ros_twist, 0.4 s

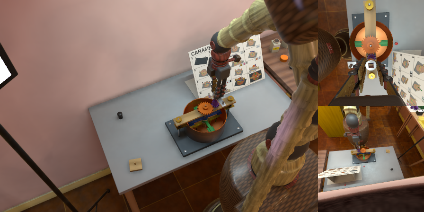R 422 -80 1059, -2 0 -100, 98 -21 -2, 29. Camera -149 565 2067, 52 -31 -79, -59 -81 -7

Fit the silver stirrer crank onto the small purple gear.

twist: {linear: {x: -0.001, y: -0.006, z: -0.020}, angular: {x: 0.00, y: 0.00, z: 0.00}}
gripper: {position: 0.023}
